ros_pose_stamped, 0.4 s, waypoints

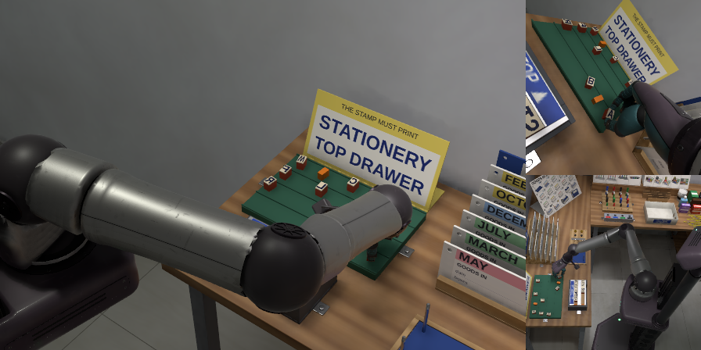R 577 -135 33, -1 0 -100, 75 66 -1, 9, tips 15 29 124, 16 62 126, 7 44 73, -10 40 65, -21 39 59. Base. Camera -167 -778 1087, 46 59 -67, 77 -63 -3
pose: {position: {x: 0.5766, y: -0.1346, z: 0.0329}, orientation: {x: -0.411, y: -0.912, z: 0.003, w: 0.002}}
gripper: {position: 0.0088}
thumb: {thumb_x: 0.0152, thumb_y: 0.0292, thumb_z: 0.1243}
index: {index_x: 0.0157, index_y: 0.0622, index_z: 0.1256}
middle: {middle_x: 0.0066, middle_y: 0.0438, middle_z: 0.0733}
ring: {ring_x: -0.0096, ring_y: 0.0401, ring_z: 0.0653}
little: {little_x: -0.0213, little_y: 0.0389, little_z: 0.0590}
base: {forward: 0.0000, left: 0.0000, turn_left: 0.000}

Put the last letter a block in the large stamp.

pose: {position: {x: 0.5445, y: -0.1173, z: 0.0824}, orientation: {x: -0.448, y: -0.894, z: 0.003, w: 0.001}}
gripper: {position: 0.0000}
thumb: {thumb_x: 0.0162, thumb_y: 0.0462, thumb_z: 0.1193}
index: {index_x: 0.0177, index_y: 0.0461, index_z: 0.1196}
middle: {middle_x: 0.0067, middle_y: 0.0439, middle_z: 0.0681}
ring: {ring_x: -0.0096, ring_y: 0.0401, ring_z: 0.0610}
little: {little_x: -0.0202, little_y: 0.0399, little_z: 0.0546}
base: {forward: 0.0000, left: 0.0001, turn_left: 0.000}
